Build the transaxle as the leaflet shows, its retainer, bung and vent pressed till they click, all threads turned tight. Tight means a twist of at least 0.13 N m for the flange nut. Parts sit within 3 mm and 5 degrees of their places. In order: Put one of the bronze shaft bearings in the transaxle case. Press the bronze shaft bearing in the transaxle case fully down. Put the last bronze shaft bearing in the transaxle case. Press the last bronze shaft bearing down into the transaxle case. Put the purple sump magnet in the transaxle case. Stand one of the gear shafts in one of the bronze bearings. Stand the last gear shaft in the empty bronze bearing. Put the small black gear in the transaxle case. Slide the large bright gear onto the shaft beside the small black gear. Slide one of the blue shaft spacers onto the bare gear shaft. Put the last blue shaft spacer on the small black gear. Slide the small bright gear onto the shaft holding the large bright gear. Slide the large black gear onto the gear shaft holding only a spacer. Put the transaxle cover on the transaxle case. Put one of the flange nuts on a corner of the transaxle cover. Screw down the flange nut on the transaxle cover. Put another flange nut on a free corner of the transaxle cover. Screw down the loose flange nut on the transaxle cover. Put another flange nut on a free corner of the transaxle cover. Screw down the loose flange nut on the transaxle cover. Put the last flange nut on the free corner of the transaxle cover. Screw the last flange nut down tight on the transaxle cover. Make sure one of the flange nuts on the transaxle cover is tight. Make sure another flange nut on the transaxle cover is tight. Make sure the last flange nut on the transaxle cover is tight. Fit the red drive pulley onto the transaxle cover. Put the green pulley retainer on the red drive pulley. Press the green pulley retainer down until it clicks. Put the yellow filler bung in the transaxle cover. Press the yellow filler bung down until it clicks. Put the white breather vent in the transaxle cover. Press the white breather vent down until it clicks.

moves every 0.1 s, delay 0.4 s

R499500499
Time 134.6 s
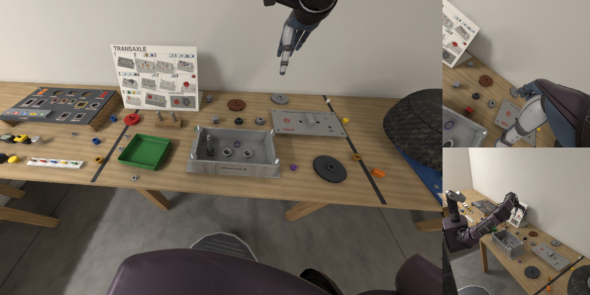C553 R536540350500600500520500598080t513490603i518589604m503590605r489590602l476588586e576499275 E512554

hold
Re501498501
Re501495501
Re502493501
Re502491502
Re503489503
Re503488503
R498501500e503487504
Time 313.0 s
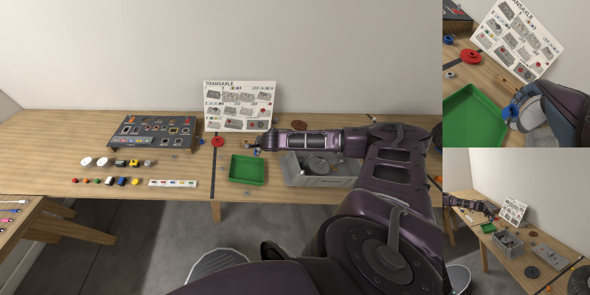C549 R542631357499600501516500599021t513521604i520555605m505556605r492536547l482535543e591558300 E480550

R554489496500519499500
R554489496500519499500
R553490496500519500500
R552491496500519500500
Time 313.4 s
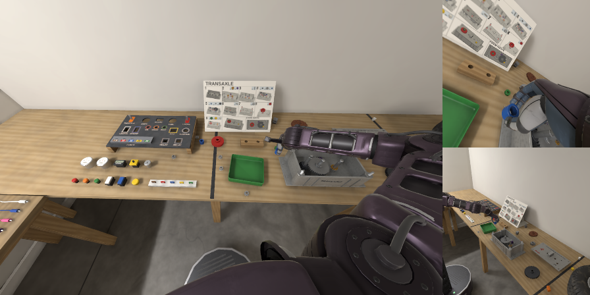C549 R565626355499600500543500591021t513521604i520555605m505556605r492536547l482535543e600554289 E480550

R554494496500519499500
R553501495500518499500
R554506496500519500500
R553508496500519500500
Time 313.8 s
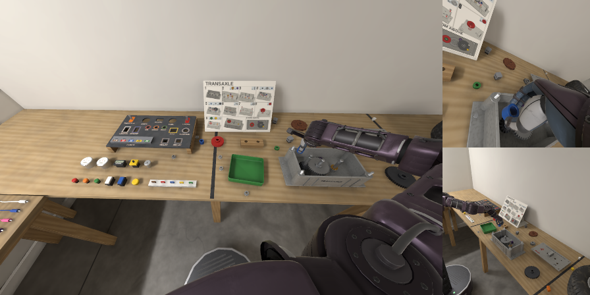C549 R589622354499600500566500575021t513521604i520555605m505556605r492536547l482535543e604552281 E480550

R550508496500518499500
R547508496500517499500
R539507497500514499500
R531507498500512499500
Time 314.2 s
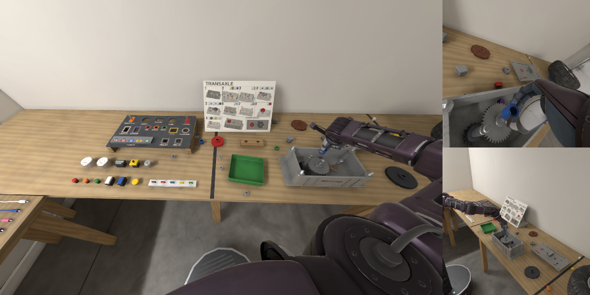C549 R612622352499600500584501554021t513521604i520555605m505556605r492536547l482535543e606551278 E480550

R520508499500508499500
R510509499
R503507499
R499504499
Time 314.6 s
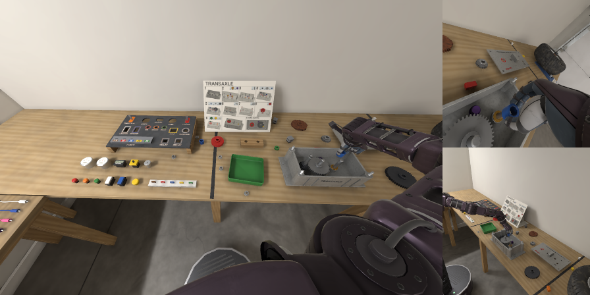C549 R633626351499600500595501532021t513521604i520555605m505556605r492536547l482535543e604552281 E480550

R498502499500501500500
hold
R499500500
hold
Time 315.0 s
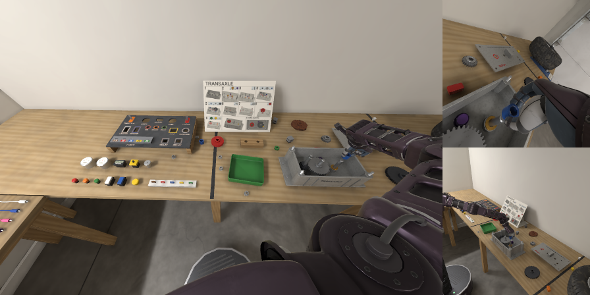C549 R639629351500600500597500525021t513521604i520555605m505556605r492536547l482535543e602554285 E480550

hold
hold
hold
R498499500
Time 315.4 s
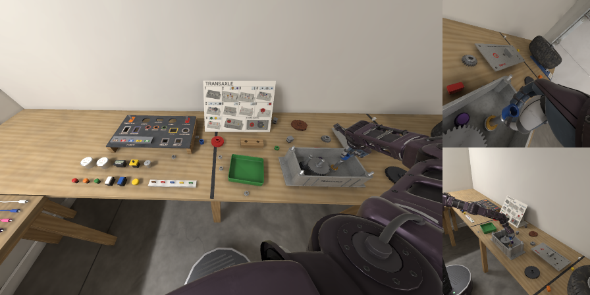C549 R639630351500600500597500524021t513521604i520555605m505556605r492536547l482535543e602555285 E480550

hold
R498499500
hold
R498499499
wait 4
R499504498
R498508496
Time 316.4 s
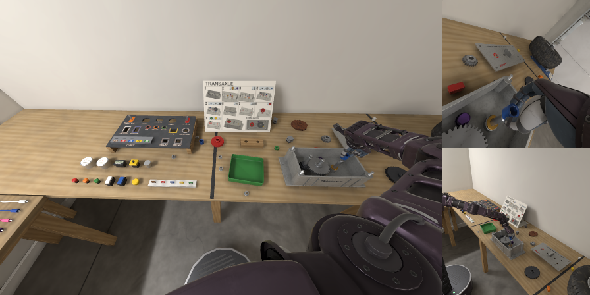C549 R638630351500600500597500524021t513521604i520555605m505556605r492536547l482535543e602555285 E480550

R498509497
R498508499
R499506500
R498504500
R499502499
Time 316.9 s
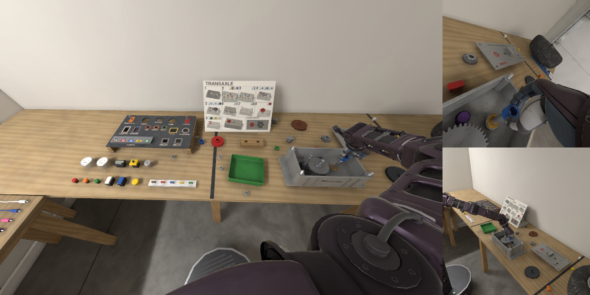C549 R638632350500600500597500524021t513521604i520555605m505556605r492536547l482535543e602555285 E480550

hold
hold
hold
R498507499
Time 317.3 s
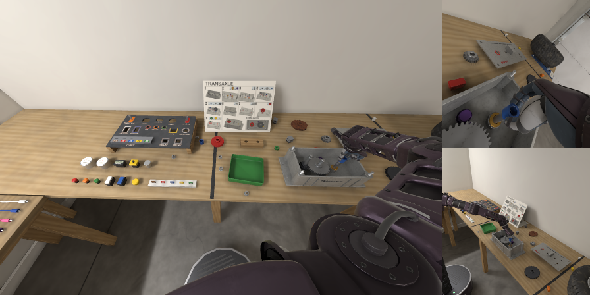C549 R638635350500600500597500524021t513521604i520555605m505556605r492536547l482535543e601556287 E480550

R498516499
R499521500
R499520500
R498518500
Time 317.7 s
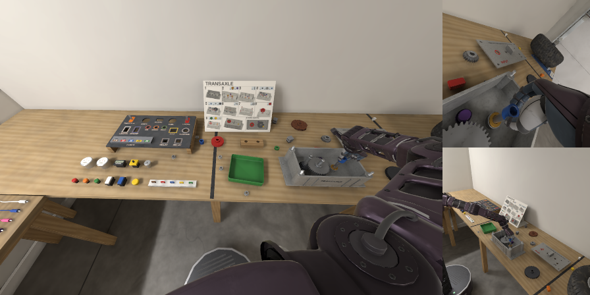C549 R638635350500600500597500524021t513521604i520555605m505556605r492536547l482535543e601556287 E480550

R499513500
R499509499
R498505499
R499502499
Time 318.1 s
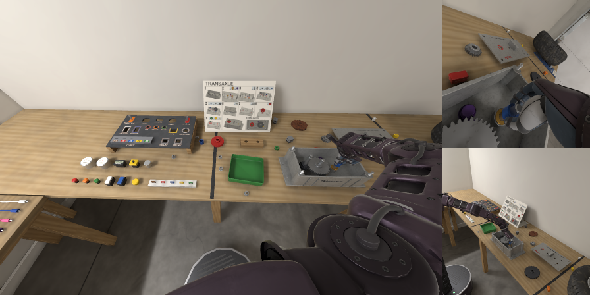C549 R638644350499600500597500524021t513521604i520555605m505556605r492536547l482535543e598560290 E480550

hold
hold
hold
Rt501505499i500497499m500498499
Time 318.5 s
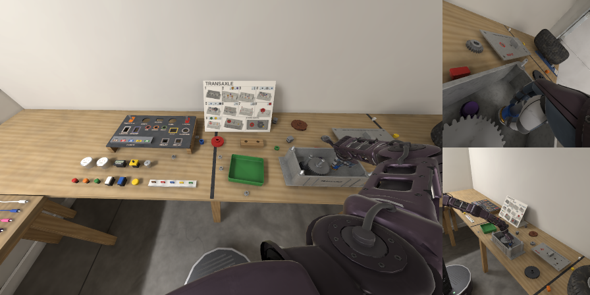C549 R638648350500600500597500524021t513521604i520555605m505556605r492536547l482535543e596563292 E480550

Rt500499500i500499500m500499500
Rt500498500i500502500m500502500
Rt500496500i500504500m500505500
Rt500496500i500505500m500505500
Rt500497500i500505500m500504500r500499501l500500501
Rr500498503l501498502
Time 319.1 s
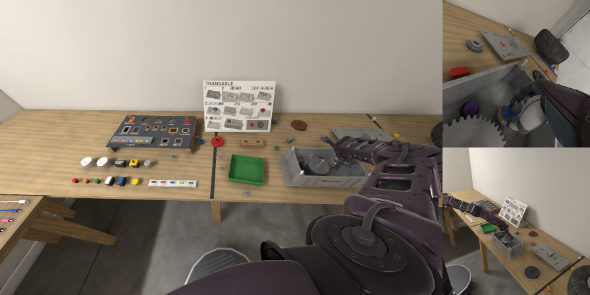C549 R638648350500600500597500524022t513521604i520555605m505556605r492536547l482535543e596564292 E480550

Rr500499505l500498504
R498494499m500501500r500499504l500499503
R498486499l500500502
R499476499r500500502l501500501
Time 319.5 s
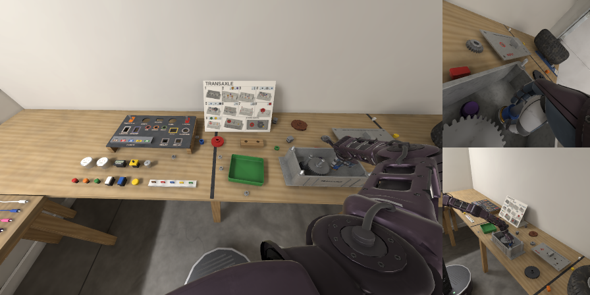C549 R638648350500600500597500524031t512516604i520560605m505561605r492536547l482535543e596564292 E480550

R499468499r500500502l500500501
R499467499l500500501
R499470499r500500502l500500501
R499476499l501500502
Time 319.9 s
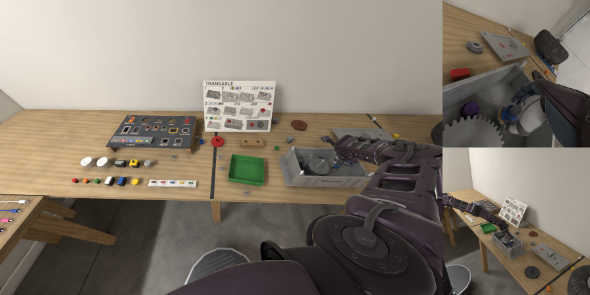C549 R638646350500600500597500524033t512516604i520562605m505562605r492534552l482533547e597562291 E480550

R499483499
R499489499
Rl500500501
hold
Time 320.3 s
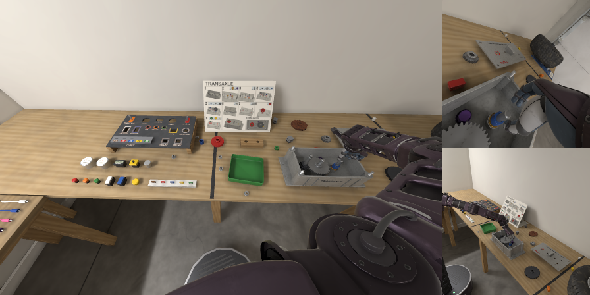C549 R638633350500600500597500524033t512516604i520562605m505562605r492534554l482533548e602556286 E480550

hold
hold
hold
hold
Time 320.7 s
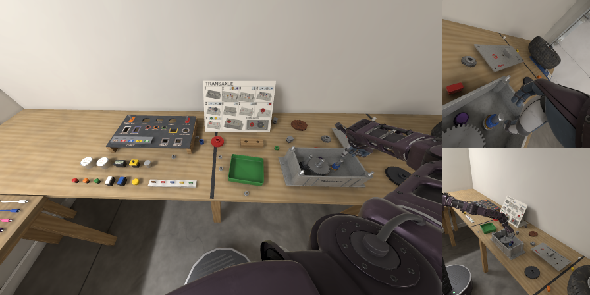C549 R638628350500600500597500524033t512516604i520562605m505562605r492534555l482533550e603554284 E480550

hold
R498491500t500497500i500504500m500504500
R498484500
R499484499
R499488499
R499492500
R499495500
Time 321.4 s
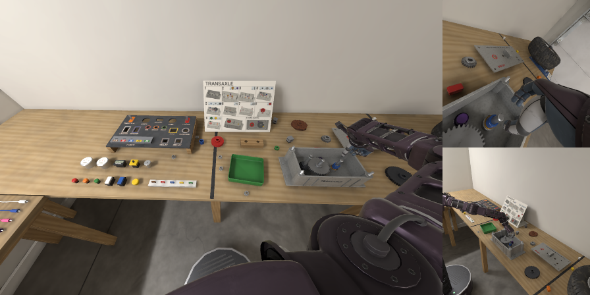C549 R638626350500600500597500524036t512515604i520564605m505564605r492534555l482533550e603553283 E480550

hold
hold
hold
B501502500
